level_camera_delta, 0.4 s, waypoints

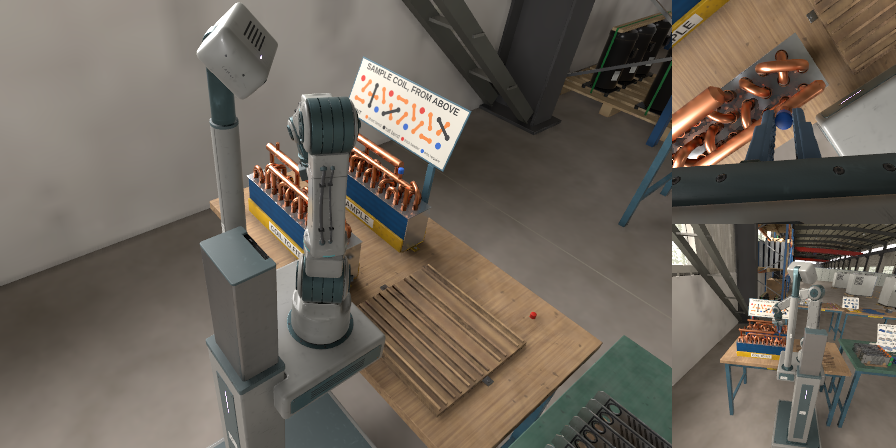R 15 808 1088, 26 97 3, 14 -1 -99, 17. Base. Camera 1097, 4 64 77, 100 -6 0

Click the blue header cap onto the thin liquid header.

R501509500500500500484 B500500500
